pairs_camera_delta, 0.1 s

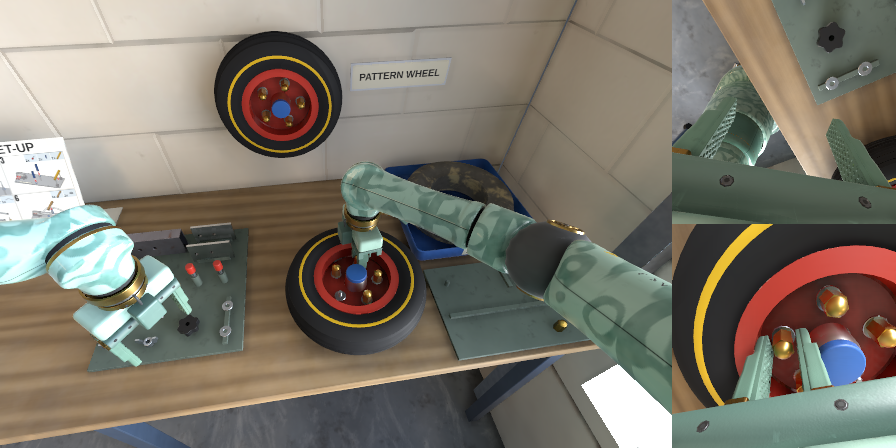R 51 75 714, 0 68 73, 27 70 -66, 23. L -276 167 509, 0 68 73, 51 -63 59, 87. Base. Head -9 47. Camera 674, 0 -68 -73

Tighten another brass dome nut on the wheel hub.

R: position x=-1 y=+0 z=+0 rotation rx=+0.0 ry=-1.4 rz=-1.5 grip=+8 | base forward=+0 left=+0 turn_left=+0.0 | head pan=-0.2 tilt=-0.1
